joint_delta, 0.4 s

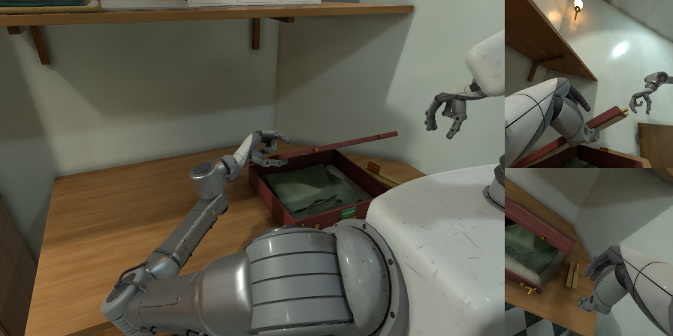R joints 116 107 -109 116 -89 55 -150, 517 -391 293, 0 0 -100, 100 5 0, 43, tips 14 21 134, 25 80 135, 7 80 135, -11 43 71. L joints 32 39 -37 95 -23 33 116, 606 42 239, -9 -96 -27, -58 27 -77, 25, tips 14 -22 134, 16 -80 136, 7 -47 80, -11 -43 72. Torso joints 658. Base. Camera -123 355 659, 82 -25 -52, -28 -96 1

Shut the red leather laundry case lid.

R500500500500500500500501t500500500i500500500m500500500r500500500 L498515480492463553439498t500498500i500500500m500500500r500500500
